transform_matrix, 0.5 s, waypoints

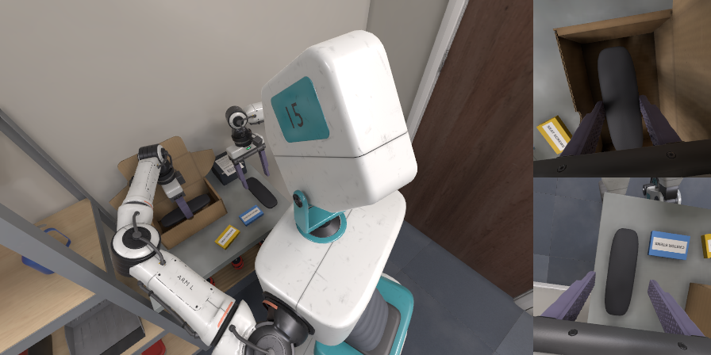R 428 -183 77, -17 6 -98, 32 95 0, 88. L 569 59 72, 0 0 -100, 95 -32 0, 57. Base. Camera -46 258 762, 47 -50 -73, -80 -58 -12
right matrix: -0.933 0.321 -0.165 0.428 0.315 0.947 0.057 -0.183 0.175 0.001 -0.985 0.077; gripper: 0.088
left matrix: 0.324 0.946 -0.002 0.569 0.946 -0.324 0.002 0.059 0.002 -0.002 -1.000 0.072; gripper: 0.057
base: 0.000 0.000 0.000

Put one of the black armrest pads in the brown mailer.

right matrix: -0.933 0.320 -0.165 0.428 0.315 0.947 0.057 -0.183 0.175 0.001 -0.985 0.077
left matrix: 0.325 0.946 -0.002 0.568 0.946 -0.325 0.003 0.059 0.002 -0.003 -1.000 0.020; gripper: 0.070
